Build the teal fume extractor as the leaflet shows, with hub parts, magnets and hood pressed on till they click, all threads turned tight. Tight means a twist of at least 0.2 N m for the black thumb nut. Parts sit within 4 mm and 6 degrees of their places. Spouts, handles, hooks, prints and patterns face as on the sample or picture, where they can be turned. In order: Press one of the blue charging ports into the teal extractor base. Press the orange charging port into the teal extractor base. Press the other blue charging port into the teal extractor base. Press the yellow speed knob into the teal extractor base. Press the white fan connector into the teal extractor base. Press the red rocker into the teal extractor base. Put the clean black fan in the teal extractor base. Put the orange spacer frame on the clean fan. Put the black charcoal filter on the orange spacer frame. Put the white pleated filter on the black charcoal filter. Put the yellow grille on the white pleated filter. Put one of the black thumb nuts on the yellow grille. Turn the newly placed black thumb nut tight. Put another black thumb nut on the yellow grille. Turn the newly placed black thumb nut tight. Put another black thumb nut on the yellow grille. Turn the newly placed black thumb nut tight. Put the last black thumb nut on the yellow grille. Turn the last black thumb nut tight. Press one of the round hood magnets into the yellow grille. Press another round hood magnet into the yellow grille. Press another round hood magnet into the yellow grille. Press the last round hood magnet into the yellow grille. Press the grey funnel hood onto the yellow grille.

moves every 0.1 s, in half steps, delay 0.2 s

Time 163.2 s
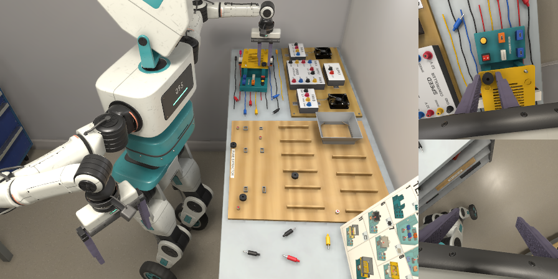C545 R435699356500600500427500432128e367661369 L552731607499600500400499504033e478664613

L500500500500390500485
L500500500500390500500
L500500500500398500500e498502501
L500500500500438500500
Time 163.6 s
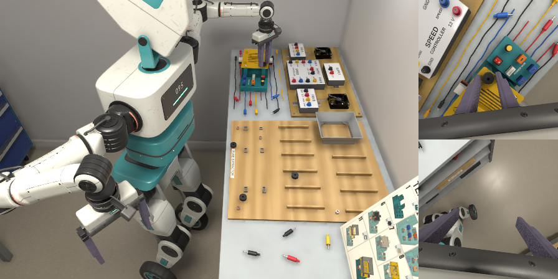C545 R435699356500600500427500432128e367661369 L552731607500600500430500429033e477663613

L500500500500488500500
L500500500500544500500
L500500500500588500500
L500500500500608500493
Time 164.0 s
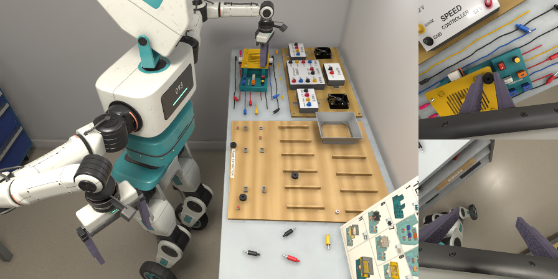C545 R435699356500600500427500432128e367661369 L552731607500600500455500411024e477663613

L500500500500610500500e498504501
L500500500500610500504
L500500500500610500500
L500500500500610500500
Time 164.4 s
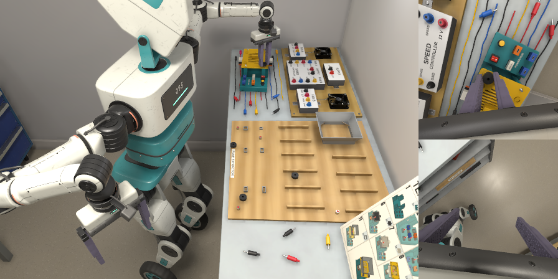C545 R435699356500600500427500432128e367661369 L552731607500600500405500469024e477663613

L499500498500610500500e498504501
L498500499500610500500
L498500501500610500500
L498500501500610500500e498502501
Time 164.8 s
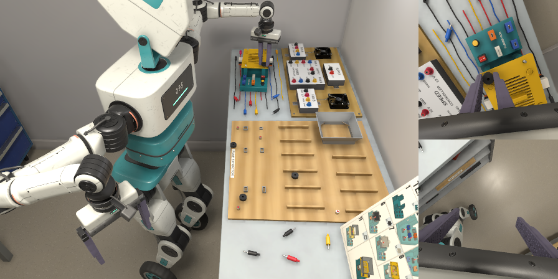C545 R435699356500600500427500432128e367661369 L552731607500600500413500550023e477664613

L498500501500610500500
L498500501500610500500
L498500501500610500500e498504501
L498500501500610500500
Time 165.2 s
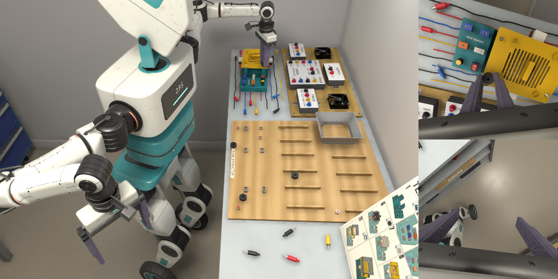C545 R435699356500600500427500432128e367661369 L552731607500600500478500598023e477664613

L498500501500612500500
L498500501500610500500
L498500501500610500500e498504501
L499500502500610500500
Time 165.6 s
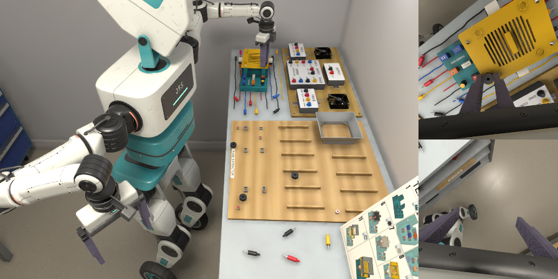C545 R435699356500600500427500432128e367661369 L552731607500600500558500582023e477664613

L499500502500610500500
L499500502500610500500
L499500502500610500500e498502501
L499500502500610500500
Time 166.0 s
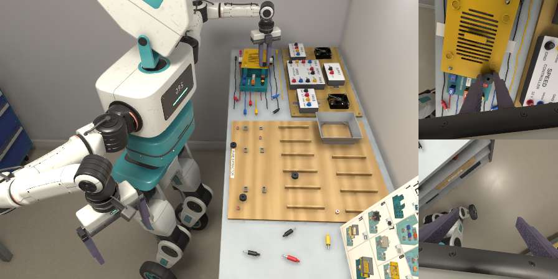C545 R435699356500600500427500432128e367661369 L552731607500600500599500513023e477664613

L499500502500610500500
L499500502500610500500e498502501
L499500502500610500510
L501500502500610500500
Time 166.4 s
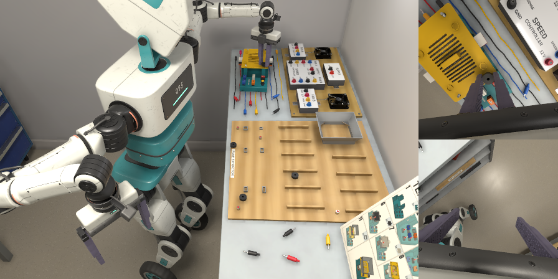C545 R435699356500600500427500432128e367661369 L552731607500600500576500435023e477664613

L501500502500602500500e498504501
L500500500500564500500
L500500500500524500500
hold
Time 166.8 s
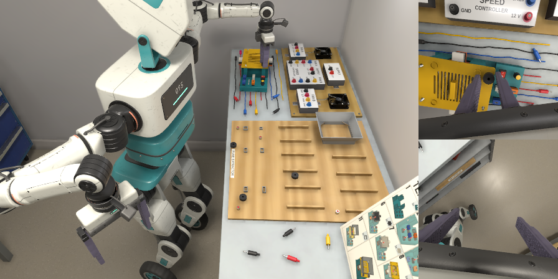C545 R435699356500600500427500432128e367661369 L552731607500600500511500401033e477665613

hold
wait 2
L499500498500452500500
L500500500500406500500
L500500500500392500500e498502501
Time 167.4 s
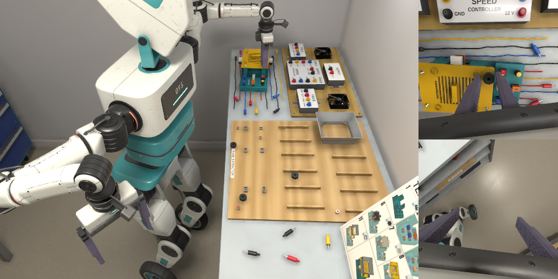C545 R435699356500600500427500432128e367661369 L552731607500600500506500400033e477665613

L500500500500390500500
L500500500500390500500
L500500500500390500500
L500500500502390499500e498502501
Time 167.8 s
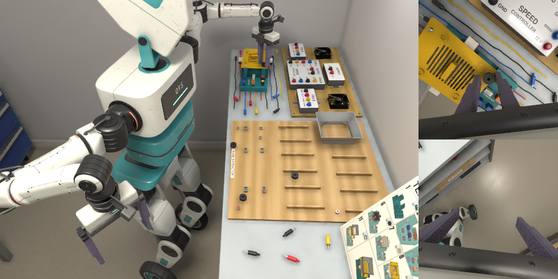C545 R435699356500600500427500432128e367661369 L552731607500600500573500432033e477665613

L500500500500390500500
L500500500500390500500
L500500500500388500500
L500500500500390500500e500502500
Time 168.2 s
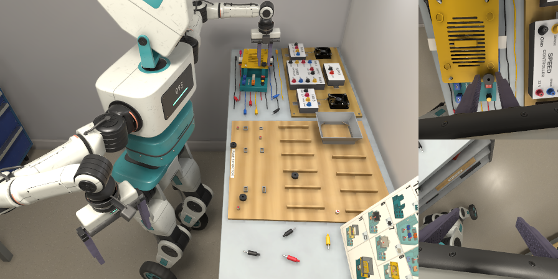C545 R435699356500600500427500432128e367661369 L552731607500600500600500508033e477664613

L500500500500390500500
L502500499500390500500
L502500499500390500500e500500500
L500500500500390500500
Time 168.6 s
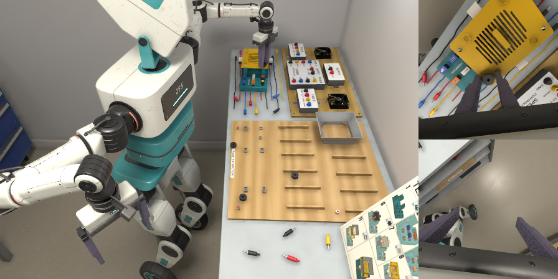C545 R435700356500600500427500432128e367662369 L552731607500600500561500579033e477664613

L500500500500388500500
L500500500500388500500e498500501
L500500500500390500500
L500500500500390500500
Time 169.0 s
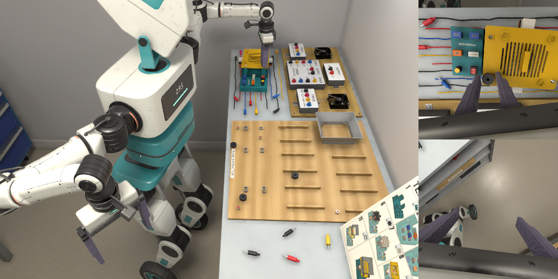C545 R435699356500600500427500432128e367662368 L552731607500600500483500598033e477664613

L500500500500390500500e498502501
L500500500499390498500
L500500500499390498500
L500500500498390501500
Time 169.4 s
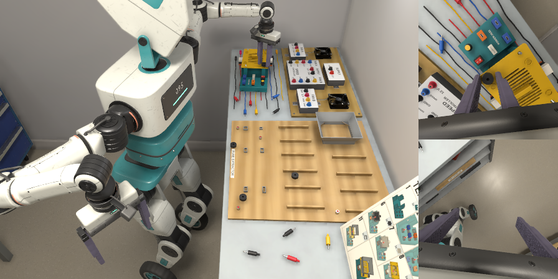C545 R435699356500600500427500432128e367661369 L552731607500600501415499553033e477664613

L500500500498390501500e500502500
L500500500500390500500
L500500500500390500485
L500500500500390500500e498500501
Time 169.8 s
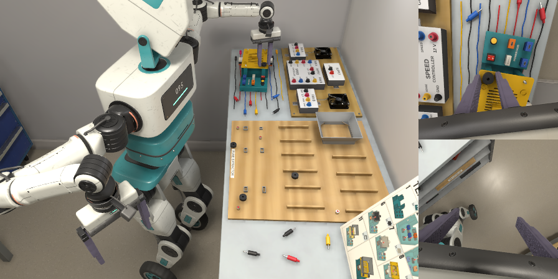C545 R435700356500600500427500432128e367661369 L552731607500600500404500474033e477663613

L500500500500396500500
L500500500500436500500
L500500500500488500500
L500500500500546500500
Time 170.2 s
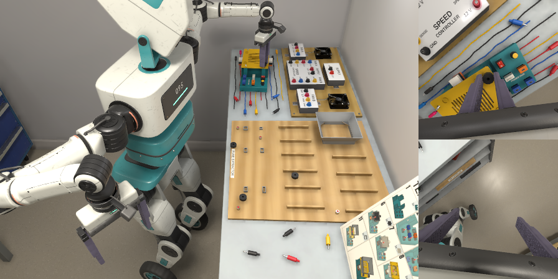C545 R435699356500600500427500432128e367661369 L552731607500600500453500412025e477663613

L500500500500590500492e498504501
L500500500500608500500
L500500500500610500500
L500500500500610500500
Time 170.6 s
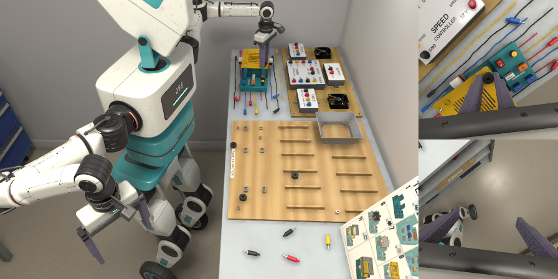C545 R435699356500600500427500432128e367661369 L552731607500600500432500427024e477663613

L499500498500610500500e498504501
L499500498500610500500
L499500498500612500500
L498500499500612500500e498504501
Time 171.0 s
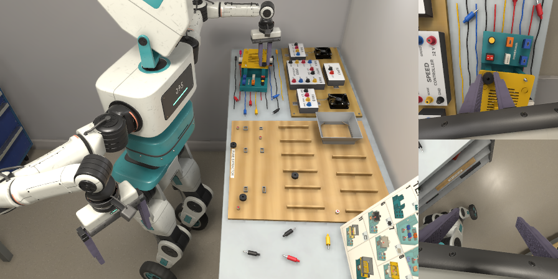C545 R435699356500600500427500432128e367661369 L552731607500600500400500500024e477663613

L498500499500610500500
L498500499500610500500
L498500499500610500500
L498500499500610500500e498502501
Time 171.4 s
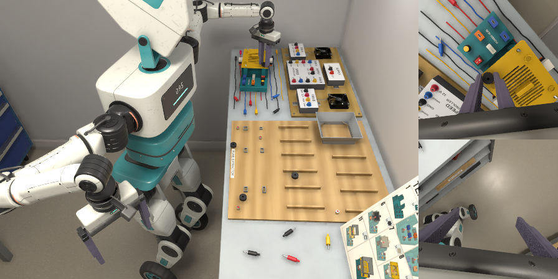C545 R435699356500600500427500432128e367661369 L552731607500600500433500574024e477664613

L496500501501610502500
L496500501501612502500
L496500501501612502500e498502501
L496500501501610502500
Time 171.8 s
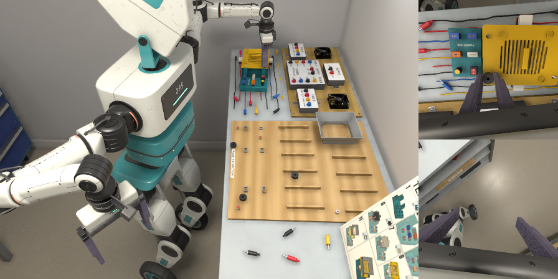C545 R435699356500600500427500432128e367661369 L552731607500600500510500600024e477664613

L496500501501610502500
L497500503501610502500e498504501
L497500503500610500500
L499500502500610500500
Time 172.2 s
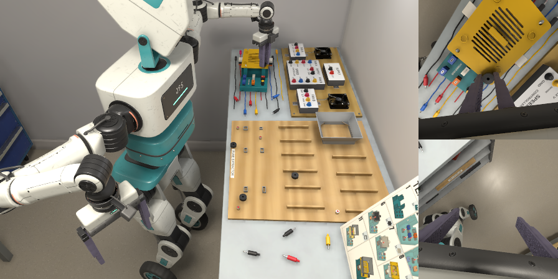C545 R435699356500600500427500432128e367661369 L552731607500600500580500559024e477664613

L499500502502610499500
L499500502502610499500e498504501
L499500502502610499500
L499500502500610500500
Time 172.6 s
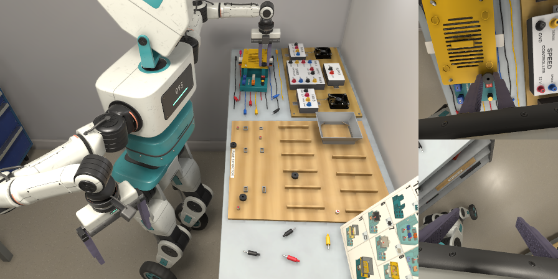C545 R435699356500600500427500432128e367661369 L552731607500600500598500481024e477664613

L501500502500610500510
L501500502500612500509e500502500
L501500502500604500500
L501500502502564499500
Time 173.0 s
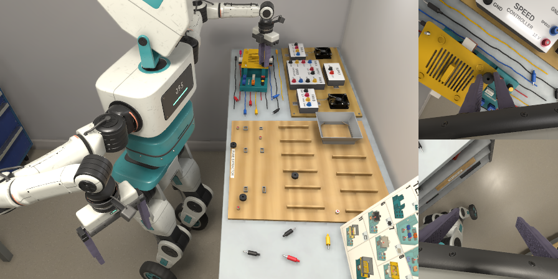C545 R435699356500600500427500432128e367661369 L552731607500600500552500415024e477664613

L500500500500522500500
hold
L500500500500500500500
hold
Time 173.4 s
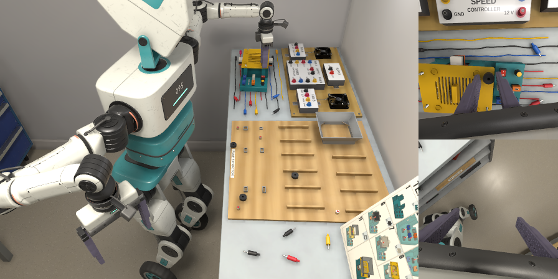C545 R435699356500600500427500432128e367661369 L552731607500600500505500400034e477664613

hold
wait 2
L499500498500456500500
L500500500500412500500e498502501
L500500500500396500500
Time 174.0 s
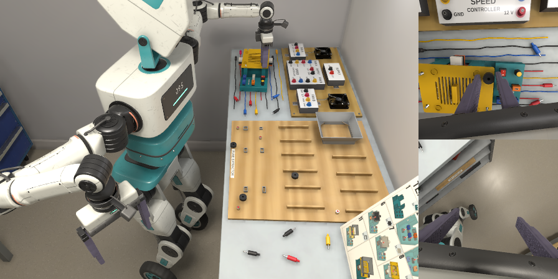C545 R435699356500600500427500432128e367661369 L552731607500600500509500400033e477664613

L500500500500394500500
L500500500500394500500e498502501
L500500500500394500500
L500500500500394500500
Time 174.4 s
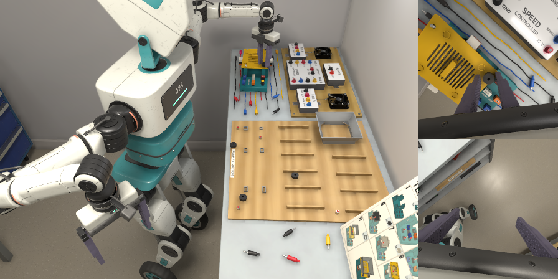C545 R435699356500600500427500432128e367661369 L552731607500600500576500435033e477664613

L500500500500394500500
L500500500500394500500e498502501
L502500499500394500500
L502500499500394500500
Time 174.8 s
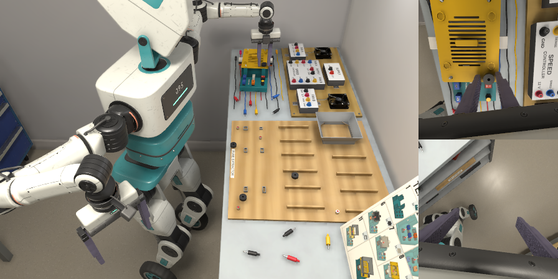C545 R435699356500600500427500432128e367661369 L552731607500600500600500510033e477664613

L500500500500394500500e498502501
L500500500500396500500
L500500500500396500500
L500500500500394500500
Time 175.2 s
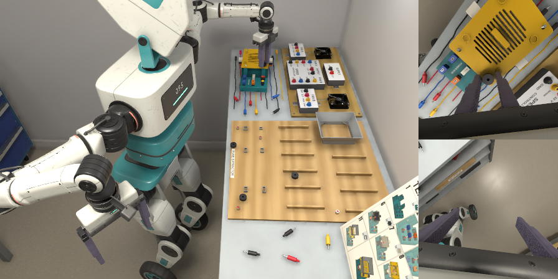C545 R435699356500600500427500432128e367661369 L552731607500600500563500578033e477664613

L500500500500394500500e498502501
L500500500500394500500
L500500500500394500500
L500500500500394500500
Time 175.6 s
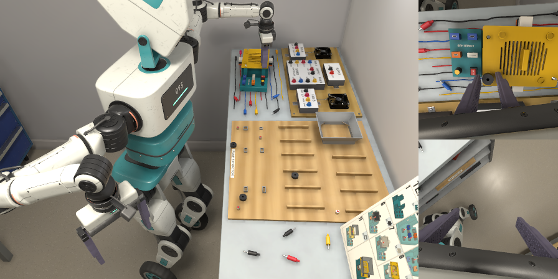C545 R435699356500600500427500432128e367661369 L552731607500600500488500599033e477664613

L500500500500394500483e498504501
L500500500500394500500
L500500500500402500500
L499500498500440500500
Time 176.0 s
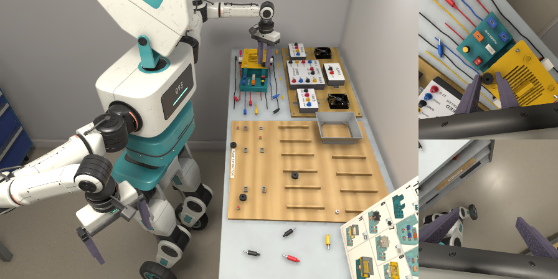C545 R435700356500600500427500432128e367661369 L552731607500600501421500561033e477664613

L498500501500488500500
L498500501500544500500
L498500501500586500500
L498500501498602501490e498504501
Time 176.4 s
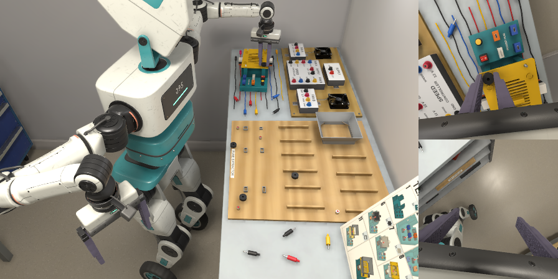C545 R435699356500600500427500432128e367661369 L552731607500600500406500535024e477663613

L498500501500604500500
L498500501500604500500
L498500501500604500500e498502501
L498500501500606500500
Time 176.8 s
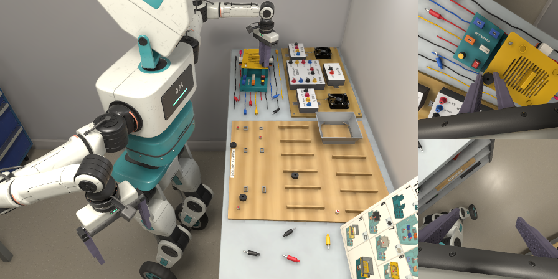C545 R435699356500600500427500432128e367661369 L552731607500600500455500589024e477664613

L498500501501606502500
L498500501501604502500e500504500
L498500501500604500500
L498500501500604500500
